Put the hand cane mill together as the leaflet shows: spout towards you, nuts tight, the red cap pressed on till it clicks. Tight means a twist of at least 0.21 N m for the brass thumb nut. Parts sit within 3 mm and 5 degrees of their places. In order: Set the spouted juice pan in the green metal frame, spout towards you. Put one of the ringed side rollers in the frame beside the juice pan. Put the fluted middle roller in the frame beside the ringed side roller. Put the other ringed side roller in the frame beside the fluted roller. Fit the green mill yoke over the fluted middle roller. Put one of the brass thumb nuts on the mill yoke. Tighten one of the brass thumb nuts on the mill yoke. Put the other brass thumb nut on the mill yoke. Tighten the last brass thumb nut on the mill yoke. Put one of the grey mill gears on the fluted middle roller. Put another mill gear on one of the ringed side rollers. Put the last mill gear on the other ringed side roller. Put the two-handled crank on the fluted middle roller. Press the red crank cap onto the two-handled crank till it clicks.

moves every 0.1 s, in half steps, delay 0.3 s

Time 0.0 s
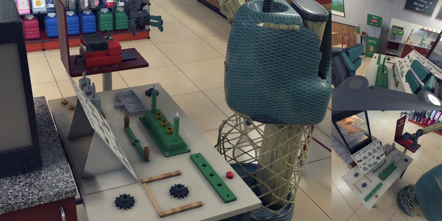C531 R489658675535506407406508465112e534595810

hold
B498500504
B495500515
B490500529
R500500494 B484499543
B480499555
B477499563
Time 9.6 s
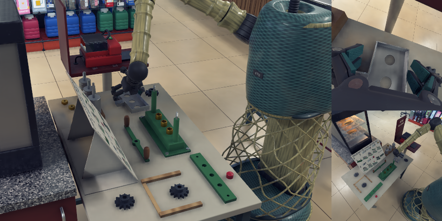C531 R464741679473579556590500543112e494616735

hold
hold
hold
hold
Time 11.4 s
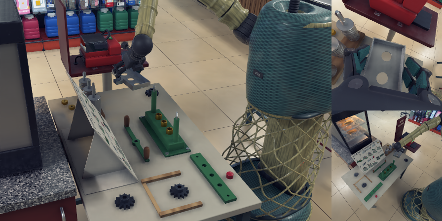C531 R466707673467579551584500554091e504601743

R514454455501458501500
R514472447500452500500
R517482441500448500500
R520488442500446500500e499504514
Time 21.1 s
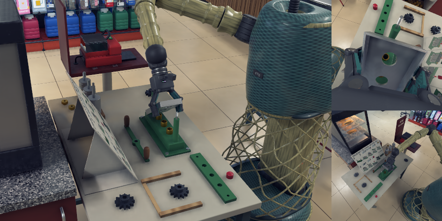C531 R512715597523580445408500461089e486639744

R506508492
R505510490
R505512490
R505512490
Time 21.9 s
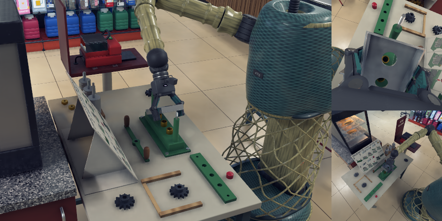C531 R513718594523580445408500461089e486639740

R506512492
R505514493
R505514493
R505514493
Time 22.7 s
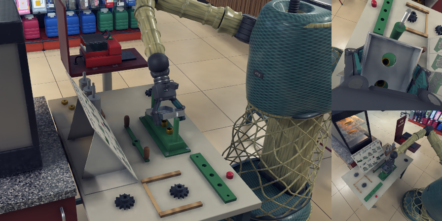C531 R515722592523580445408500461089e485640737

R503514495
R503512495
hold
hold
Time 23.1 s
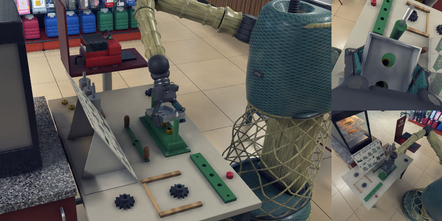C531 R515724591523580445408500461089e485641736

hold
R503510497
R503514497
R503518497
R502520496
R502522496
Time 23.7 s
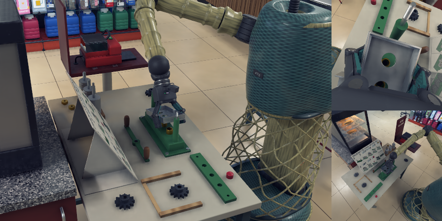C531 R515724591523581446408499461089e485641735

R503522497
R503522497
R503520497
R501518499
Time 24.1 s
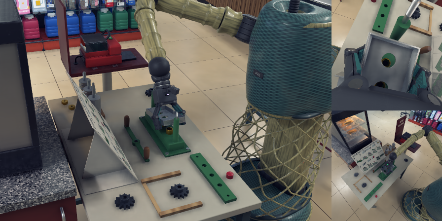C531 R515726591522582447408499461089e485641733

R501514499
hold
hold
R501510501495500497500
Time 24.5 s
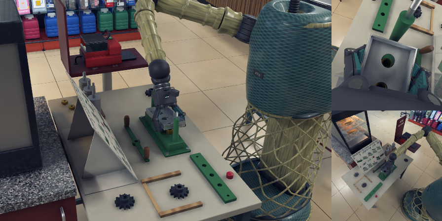C531 R515728590522582447408499461089e485642732

R501508501499500499500
R499508501503500500500
R499506501508500503500
R500504503512500505500
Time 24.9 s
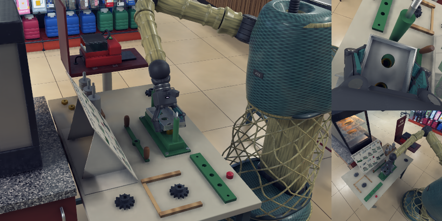C531 R515729590522582447408499461089e485642732

R500502503514500506500
R500502503514500506500
R499502501510500505500
R500500500505500503500
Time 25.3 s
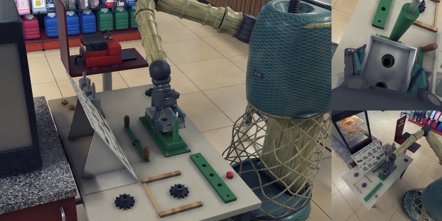C531 R515730591520585452408500461089e485639729

hold
hold
hold
R500502500504502502500
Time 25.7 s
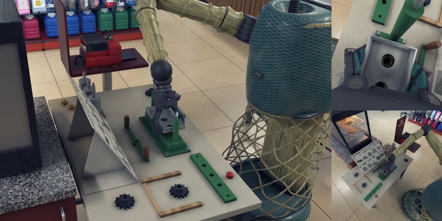C531 R515731591517589458408499460089e486636725

R499506501510502505500
R500508500510502505500
R500510500507500502500
R501510501503500500500
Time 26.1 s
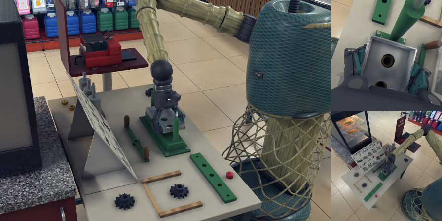C531 R515731591517590459408499461089e487635725

R501510501
R501510499
R501510499
R500510500
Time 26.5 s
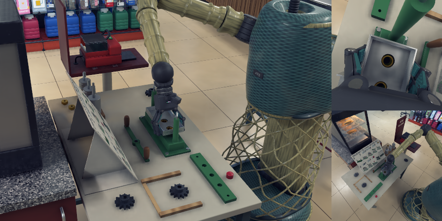C531 R514733591515592463408500461089e487634722

R500510500
R500508500
R501508501
R501510501
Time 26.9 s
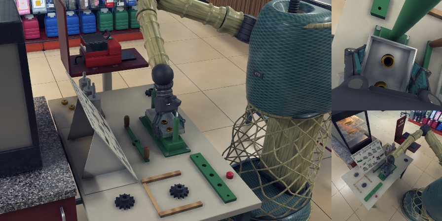C531 R514736591515592463408500462089e487635721

R501510499
R501508499
R500498500
hold
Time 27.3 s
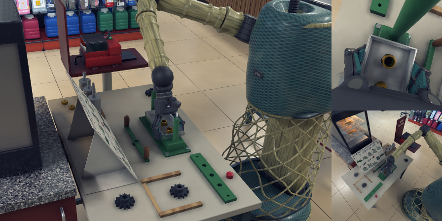C531 R514738592515592463408500461089e487636720

hold
hold
R501500499
hold
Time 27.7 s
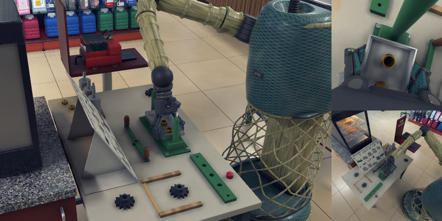C531 R514738592515592463408500462089e487636720

R501500499500500500517
hold
hold
hold
hold
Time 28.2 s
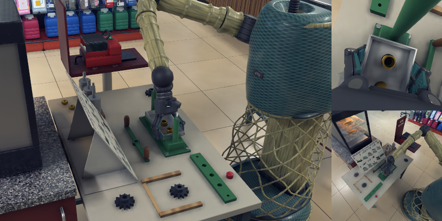C531 R515738591515592463408500461093e487636720

hold
R501490501
R501478501
R500460500
R497448500
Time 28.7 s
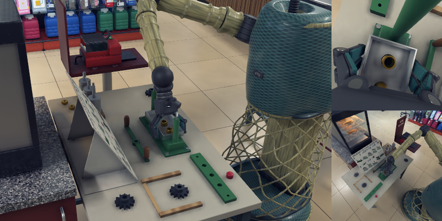C531 R515738591515592463408500461106e487636720

R491442505500502500500
R482444513499508499500
R463442525496516498500
R447440537493526498497
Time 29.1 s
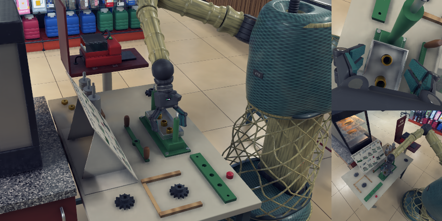C531 R514728592515592463408499462106e488633723

R437440543492534497500
R432442547490538498490
R429448550490540501500
R425452551490542501493
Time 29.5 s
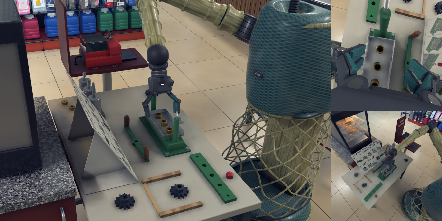C531 R505716598510590457403500476104e489628734

R424462553490542501500
R424472553490544501492
R421476555489546502500
R418480558488546505492
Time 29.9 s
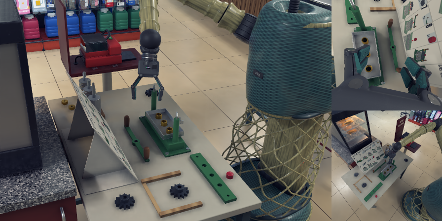C531 R489705609496586449400500507089e493622751

R416482559490548507500
R415484558490548507493
R415484558491548508500
R416484559492548510500
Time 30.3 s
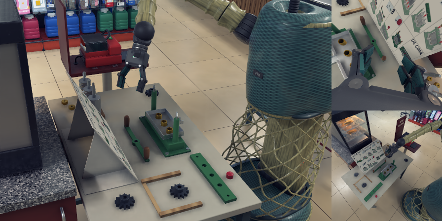C531 R472700622477581446408500540074e498619765

R416486559491548511500
R418488558492548512500e502512520
R419490557494546511500
R423492555495542510497
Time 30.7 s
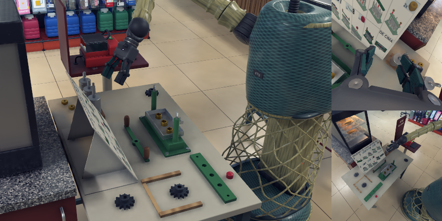C531 R453697635455576453428501570067e502618774

R426496553497532508500
R432504547498522507500
R450508534501512504500
R472510520
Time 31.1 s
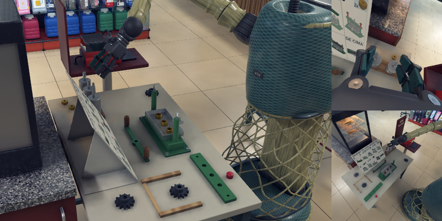C531 R436695648437570466454501589064e502620778

R490506509
hold
R501500499
hold
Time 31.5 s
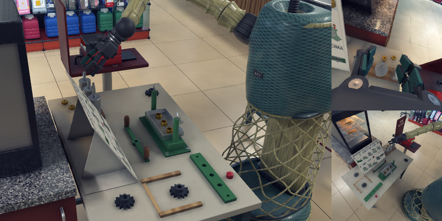C531 R426697654433569471460500592064e502623779

hold
hold
R499518496500500500480
R495538494500502500472
R493554493
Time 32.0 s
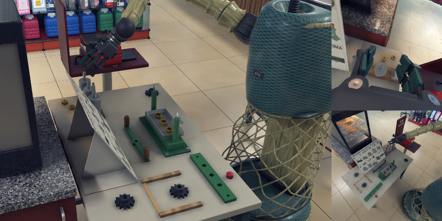C531 R426697654433569471460500592064e502623780

R496554496499500501500
R499542499
R500526500
R501512499
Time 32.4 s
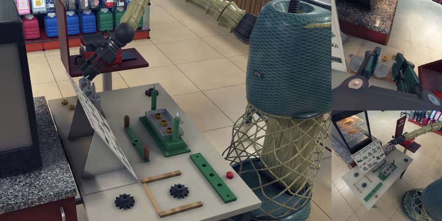C531 R425704653433569472461500592036e499625777

hold
hold
R501498499500500500464
hold
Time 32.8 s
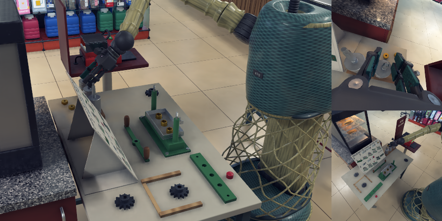C531 R425711653433568471461500592036e498628776

hold
hold
hold
hold
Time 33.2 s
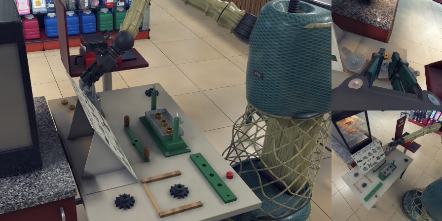C531 R425711653433568471461500592013e498628776

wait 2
R501488499
R501474499
R501450499
R504434499
R507422499
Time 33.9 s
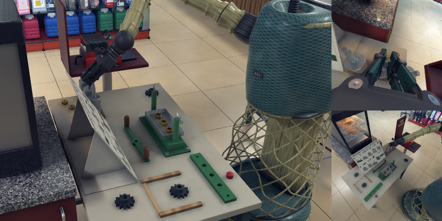C531 R425710653433569472461500592013e498628776

R509418495
R518412490
R525404483500498500500
R529398479
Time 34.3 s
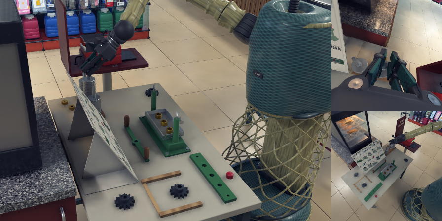C531 R426697653433569471461500592013e501623778

R535402476499498501500
R546420470500496503500
R556440460501494501500e509472484
R566462451500494500500
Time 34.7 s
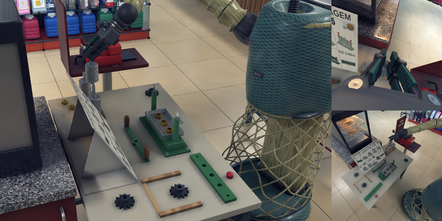C531 R431677649434569471460500592013e505615778

R575484446499494501500
R581500443499492501500
R585508442500492500500
R588514440500492500500
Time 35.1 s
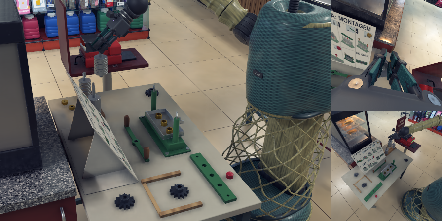C531 R443667641435569468456500590013e508608775

R587518438500492500500
R584520441500492500500
R582518445500492500500
R581518446500492500500
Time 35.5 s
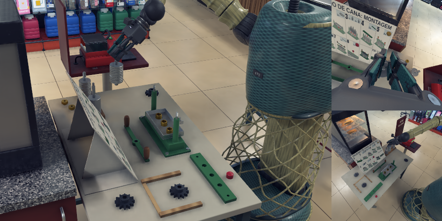C531 R461670628436568464451500587013e508603766

R581520446500492500500
R581522443500492500500
R584526441500492500500
R588528440500492500500
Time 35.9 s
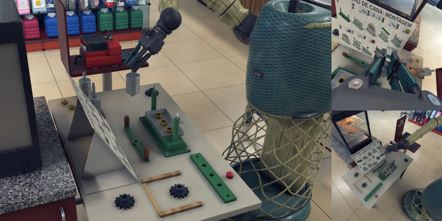C531 R478675615438568461446500584013e507598753

R588528440500490500500
R582528445500492500500
R572526451500494500500
R563528459
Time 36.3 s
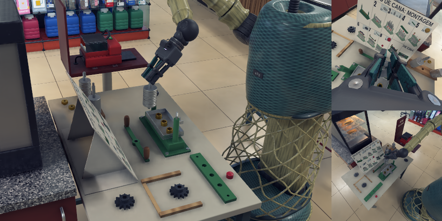C531 R497682602441568457442500581013e507595737

R551530467e499510439
R535526479e495514459
R516518491e498510477
R506506497e499502493
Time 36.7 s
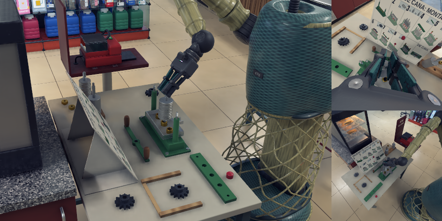C531 R511689592442568455439500579013e509594720

hold
hold
hold
hold
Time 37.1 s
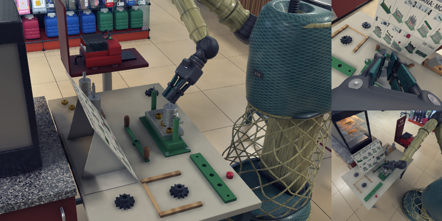C531 R514693590442568455439500579013e508597713

hold
hold
R503496503
hold
R501494501
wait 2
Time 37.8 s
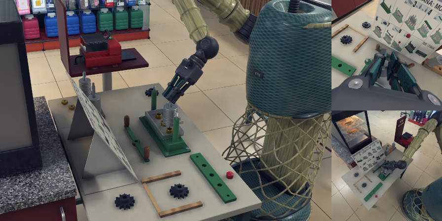C531 R514693590442568455439500579013e508597713

R501498501
R501504501501500499500
R501508501502500496500
R501506501
R501504501
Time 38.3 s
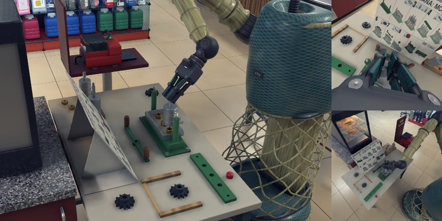C531 R514693590442568455439500579013e508597713

R501504501
R503506500
R503506500
R504506502
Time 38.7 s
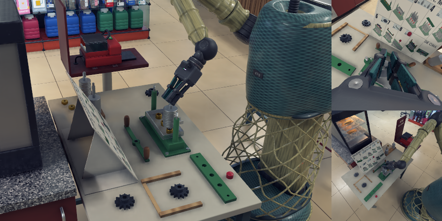C531 R514695590444570456439501579013e507598713

R504506502
R501506501
R501506501
R503506500
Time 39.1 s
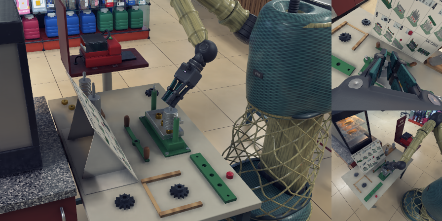C531 R514698590444570456439501579013e506599712

R503506500
R503504500
hold
R501496501
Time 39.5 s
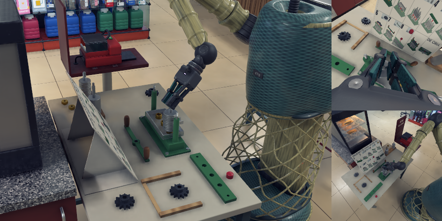C531 R514700590444570456439501579013e506600711

hold
hold
hold
hold
